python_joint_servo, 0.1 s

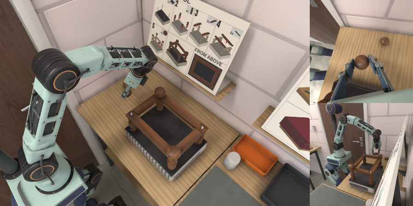R joints 9 25 11 95 20 70 57, 487 110 153, -16 40 -90, 90 43 3, 50. Torso joints 286. Base. Camera 130 -486 924, 42 46 -79, 73 -68 -1
arm.servo_j([0.151, 0.441, 0.194, 1.666, 0.355, 1.224, 0.994])
arm.gripper.move(0.050)
torso.move(0.286)
base.move(0.000, 0.000, 0.000)

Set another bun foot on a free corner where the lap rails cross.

arm.servo_j([0.159, 0.437, 0.220, 1.599, 0.250, 1.378, 0.814])
arm.gripper.move(0.040)
